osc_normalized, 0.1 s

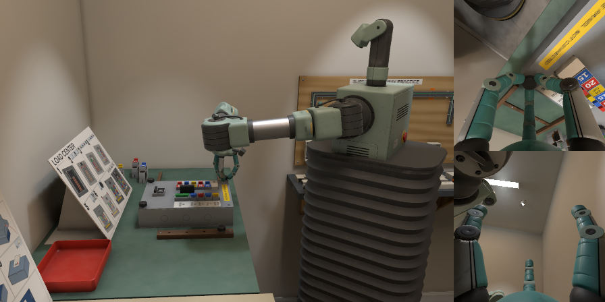R 205 -202 345, -1 15 99, 90 -43 7, 142, tips 0 -82 147, 71 41 147, -71 41 147. L 488 193 90, 0 0 -100, -34 94 0, 20, tips 0 18 146, 15 -9 146, -16 -9 146. Base. Camera -332 1317 604, 56 -78 -29, -81 -59 1

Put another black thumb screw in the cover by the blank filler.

[0.000, 0.000, 0.000, 0.000, 0.000, 0.000, -1.00, 0.000, 0.000, 0.000, 0.000, 0.000, 0.000, 0.000, 0.000, 0.000, 0.000, 0.000, 0.000, 0.000, 0.001, -0.355, 0.93, 0.000, -0.017, -0.016, -0.012, 0.006, -0.012, 0.013, 0.006, -0.013, 0.000, 0.000, 0.000]
